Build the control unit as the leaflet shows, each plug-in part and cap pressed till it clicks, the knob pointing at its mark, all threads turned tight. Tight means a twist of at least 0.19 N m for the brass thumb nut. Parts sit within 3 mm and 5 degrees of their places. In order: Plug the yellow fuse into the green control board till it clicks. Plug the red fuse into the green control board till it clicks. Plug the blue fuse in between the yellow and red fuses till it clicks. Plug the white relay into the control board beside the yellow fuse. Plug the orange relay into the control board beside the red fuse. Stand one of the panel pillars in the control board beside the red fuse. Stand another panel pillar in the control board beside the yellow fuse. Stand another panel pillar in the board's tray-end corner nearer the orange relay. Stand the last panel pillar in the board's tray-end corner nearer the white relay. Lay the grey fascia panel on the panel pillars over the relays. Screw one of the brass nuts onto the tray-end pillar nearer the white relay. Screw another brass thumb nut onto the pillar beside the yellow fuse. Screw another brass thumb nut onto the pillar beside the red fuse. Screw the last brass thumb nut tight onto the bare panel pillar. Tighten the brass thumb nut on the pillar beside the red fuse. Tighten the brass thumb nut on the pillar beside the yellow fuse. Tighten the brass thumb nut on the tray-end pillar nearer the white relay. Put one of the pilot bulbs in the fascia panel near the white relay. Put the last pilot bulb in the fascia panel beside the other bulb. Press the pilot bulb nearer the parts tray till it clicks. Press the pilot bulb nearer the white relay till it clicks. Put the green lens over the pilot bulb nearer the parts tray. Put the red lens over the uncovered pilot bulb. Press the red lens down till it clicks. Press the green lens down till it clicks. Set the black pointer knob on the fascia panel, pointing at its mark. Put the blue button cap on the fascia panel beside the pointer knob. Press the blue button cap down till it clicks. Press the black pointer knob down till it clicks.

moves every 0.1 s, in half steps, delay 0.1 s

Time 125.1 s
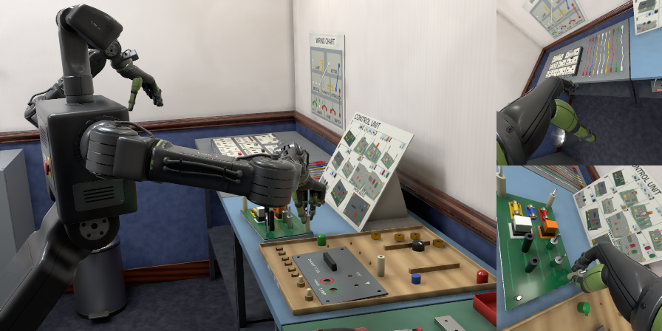C514 R533626615504600503549495587008t514534624i523553625m506559625r490543556l478542551e508574516 L413562716500600500430500429096t515512623i521394624m504394625r487393622l472396602e337561689

Rt500492500i500514500m500509500r500500503l500499502
Rt501495500i500511500m500505500r500499503l500498505
Rt501498500r500498507l500499504
Ri500502500r500499504
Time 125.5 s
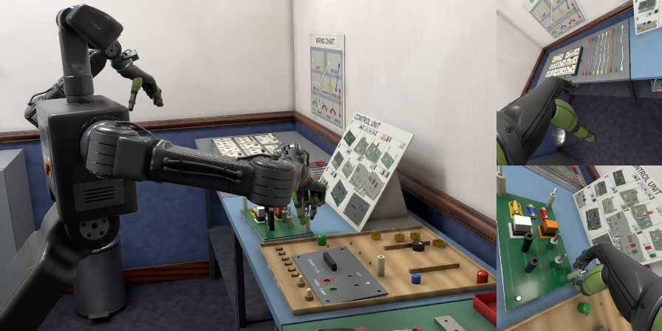C514 R533627615504600503549495587024t514527624i523565625m506567625r490542558l478540553e508574516 L413562716500600500430500429096t515512623i521394624m504394625r487393622l472396602e337561689

Rl501499503
Rr500500502
Rl501499503
Rr500500502
